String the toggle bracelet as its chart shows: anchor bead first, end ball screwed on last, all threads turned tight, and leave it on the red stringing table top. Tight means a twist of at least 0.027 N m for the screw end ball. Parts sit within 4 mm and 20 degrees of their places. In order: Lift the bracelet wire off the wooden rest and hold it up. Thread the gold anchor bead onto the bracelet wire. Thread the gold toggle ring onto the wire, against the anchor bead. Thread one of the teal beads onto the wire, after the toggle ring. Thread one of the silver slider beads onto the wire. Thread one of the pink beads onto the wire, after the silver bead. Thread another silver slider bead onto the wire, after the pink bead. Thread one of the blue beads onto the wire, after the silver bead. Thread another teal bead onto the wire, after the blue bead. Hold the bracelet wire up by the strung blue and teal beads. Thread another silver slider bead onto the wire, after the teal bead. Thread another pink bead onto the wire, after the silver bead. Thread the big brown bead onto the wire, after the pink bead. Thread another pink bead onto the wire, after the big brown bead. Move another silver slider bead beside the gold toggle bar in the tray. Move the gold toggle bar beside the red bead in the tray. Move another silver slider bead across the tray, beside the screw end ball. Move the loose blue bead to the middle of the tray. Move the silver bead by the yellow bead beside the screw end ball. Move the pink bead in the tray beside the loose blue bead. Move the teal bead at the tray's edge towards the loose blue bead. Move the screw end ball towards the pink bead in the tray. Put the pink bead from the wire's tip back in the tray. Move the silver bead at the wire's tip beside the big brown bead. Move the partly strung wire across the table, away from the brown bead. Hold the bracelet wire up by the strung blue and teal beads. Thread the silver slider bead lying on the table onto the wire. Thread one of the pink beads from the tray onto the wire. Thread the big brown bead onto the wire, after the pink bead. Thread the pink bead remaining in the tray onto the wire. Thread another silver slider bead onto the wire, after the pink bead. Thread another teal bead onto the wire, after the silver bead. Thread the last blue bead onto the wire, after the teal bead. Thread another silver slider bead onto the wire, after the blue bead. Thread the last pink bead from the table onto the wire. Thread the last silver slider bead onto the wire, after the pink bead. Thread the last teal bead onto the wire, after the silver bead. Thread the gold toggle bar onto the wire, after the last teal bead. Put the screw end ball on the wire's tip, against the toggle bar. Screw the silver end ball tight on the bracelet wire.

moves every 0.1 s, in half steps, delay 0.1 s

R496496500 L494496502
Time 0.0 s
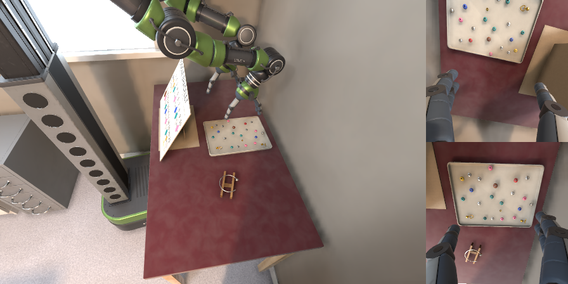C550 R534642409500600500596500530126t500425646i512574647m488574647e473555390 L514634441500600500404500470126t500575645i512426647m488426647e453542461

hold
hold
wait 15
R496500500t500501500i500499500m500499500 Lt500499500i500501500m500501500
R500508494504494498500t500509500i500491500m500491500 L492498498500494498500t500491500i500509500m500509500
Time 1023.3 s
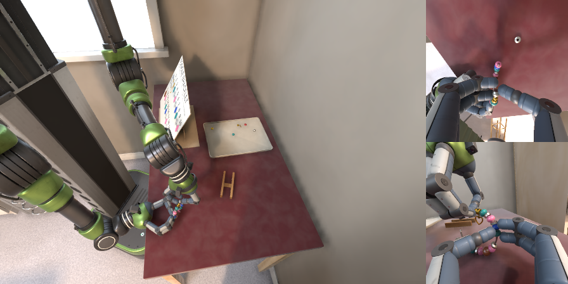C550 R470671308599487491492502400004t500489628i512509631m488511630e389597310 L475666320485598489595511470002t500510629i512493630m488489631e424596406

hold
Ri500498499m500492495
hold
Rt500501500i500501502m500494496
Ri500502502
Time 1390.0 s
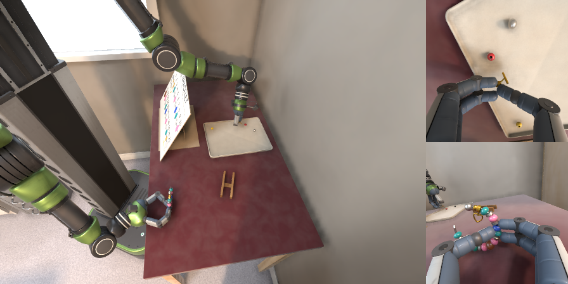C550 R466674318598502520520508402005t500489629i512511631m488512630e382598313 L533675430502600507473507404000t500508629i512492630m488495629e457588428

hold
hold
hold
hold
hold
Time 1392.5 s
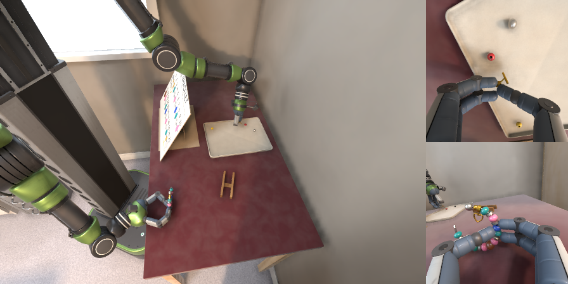C550 R466674318598502520520508402005t500489629i512511631m488512630e382598313 L533675430502600507473507404000t500508629i512492630m488495629e457588428

hold
hold
hold
hold
Rt500505497m500495498
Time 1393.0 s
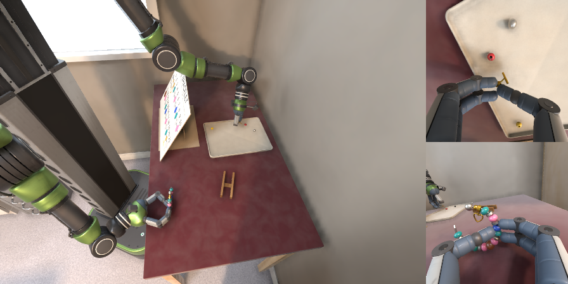C550 R466674318598502520520508402005t500489629i512511631m488512630e382598313 L533675430502600507473507404000t500508629i512492630m488495629e457588428

hold
hold
hold
hold
hold
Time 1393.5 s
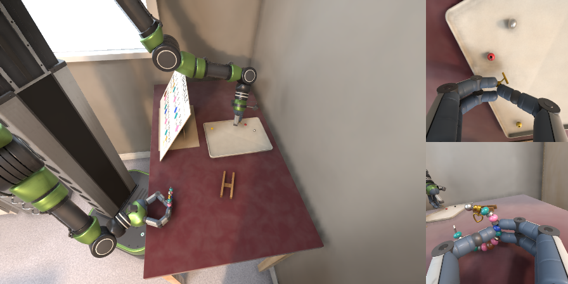C550 R466674318598502520520508402005t500489629i512511631m488512631e382598313 L533675430502600507473507404000t500508629i512492630m488495629e457588428

hold
hold
hold
hold
hold
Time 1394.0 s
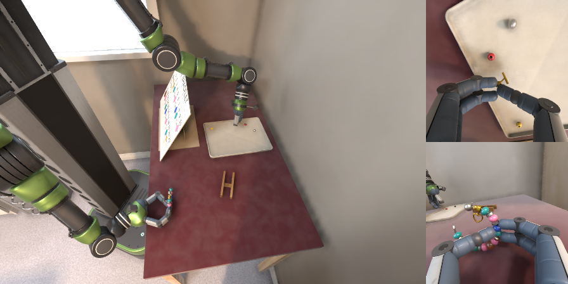C550 R466674318598502520520508402005t500489629i512511631m488512631e382598313 L533675430502600507473507404000t500508629i512492630m488495629e457588428

hold
hold
hold
hold
hold
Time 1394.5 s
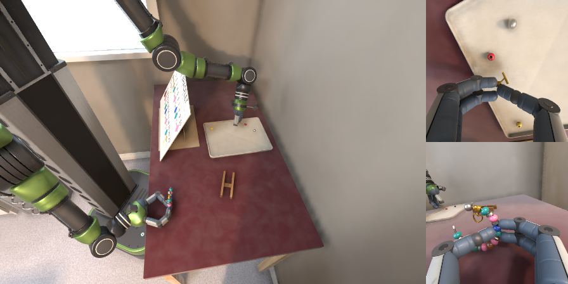C550 R466674318598502520520508402005t500489629i512511631m488512631e382598313 L533675430502600507473507404000t500508629i512492630m488495629e457588428

hold
hold
hold
hold
hold
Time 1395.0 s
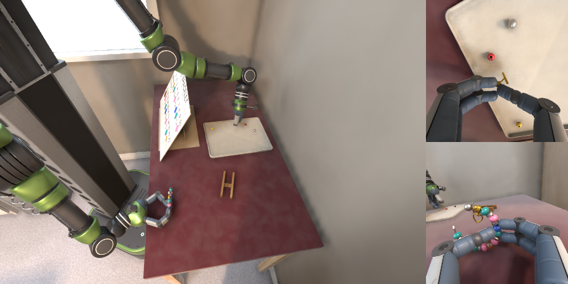C550 R466674318598502520520508402005t500489629i512511631m488512631e382598313 L533675430502600507473507404000t500508629i512492630m488495629e457588428

Rt500503499m500495496
hold
hold
hold
hold
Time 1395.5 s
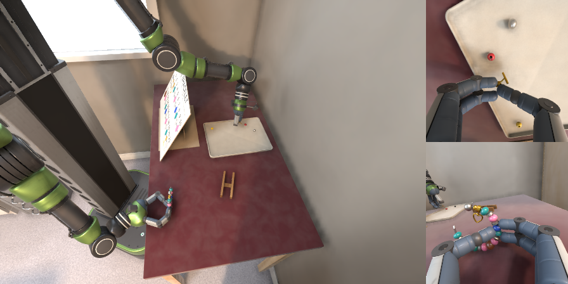C550 R466674318598502520520508402005t500489629i512511631m488512630e382598313 L533675430502600507473507404000t500508629i512492630m488495629e457588428

hold
hold
hold
hold
hold
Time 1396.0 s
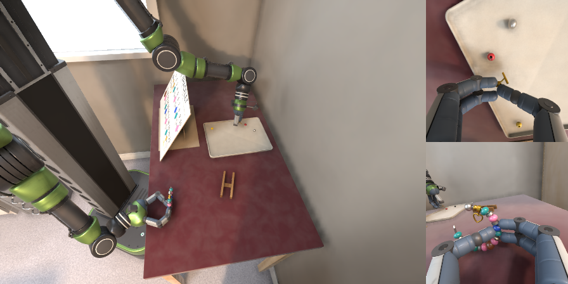C550 R466674318598502520520508402005t500489629i512511631m488512630e382598313 L533675430502600507473507404000t500508629i512492630m488495629e457588428

hold
hold
hold
hold
hold
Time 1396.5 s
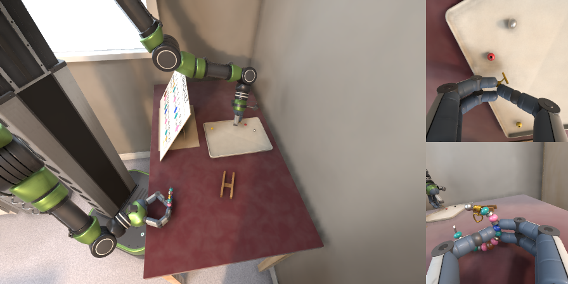C550 R466674318598502520520508402005t500489629i512511631m488512630e382598313 L533675430502600507473507404000t500508629i512492630m488495629e457588428

hold
hold
hold
hold
hold
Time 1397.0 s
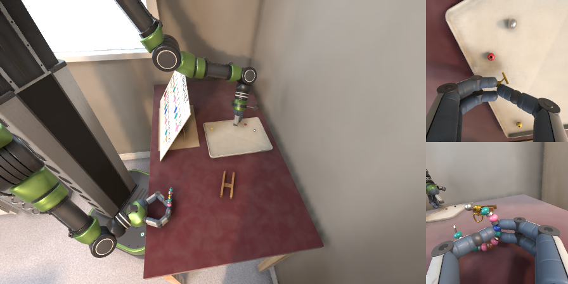C550 R466674318598502520520508402005t500489629i512511631m488512630e382598313 L533675430502600507473507404000t500508629i512492630m488495629e457588428

hold
hold
hold
hold
hold
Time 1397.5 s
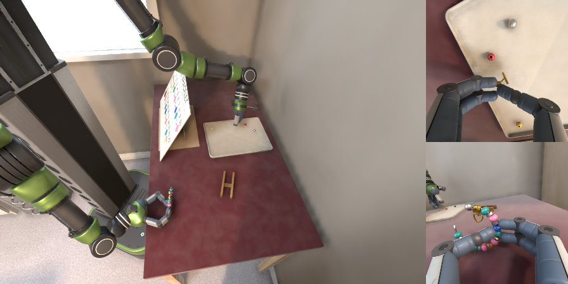C550 R466674318598502520520508402005t500489629i512511631m488512630e382598313 L533675430502600507473507404000t500508629i512492630m488495629e457588428

hold
hold
hold
hold
hold
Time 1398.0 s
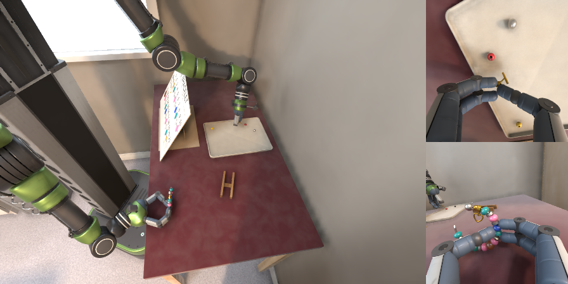C550 R466674318598502520520508402005t500489629i512511631m488512630e382598313 L533675430502600507473507404000t500508629i512492630m488495629e457588428

hold
hold
hold
hold
hold
